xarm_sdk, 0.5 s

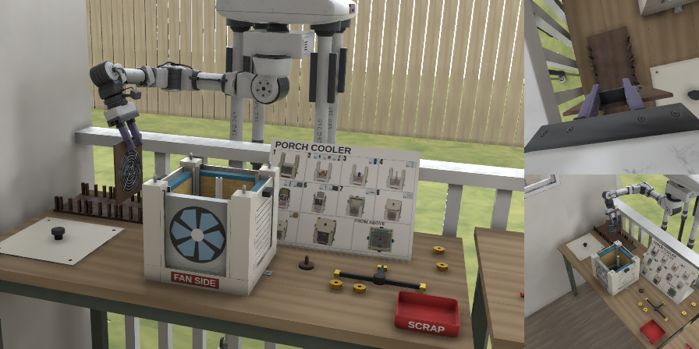R 575 -328 222, 0 42 -91, 100 -1 0, 40. Base. Camera 2147 493 658, -93 -25 -29, -27 96 3
arm.set_servo_cartesian([575.1, -327.9, 221.9, -179.9, -25.0, 89.4])
arm.set_gripper_position(306)
base.move(0.0, 0.0, 0.0)

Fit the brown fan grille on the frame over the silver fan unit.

arm.set_servo_cartesian([598.0, -309.0, 363.3, -179.8, -25.0, 84.6])
arm.set_gripper_position(228)
base.move(0.1, 0.0, 0.0)
